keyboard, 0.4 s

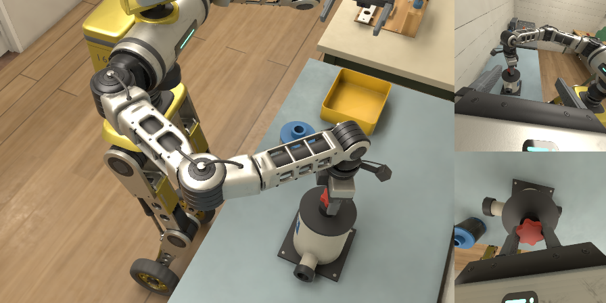R 233 906 577, 0 100 0, -3 0 -100, 44. L 269 639 866, -45 33 -83, -87 7 50, 110. Base. Camera 1114, 0 78 62, 100 0 0

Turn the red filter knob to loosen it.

R> d1 z19
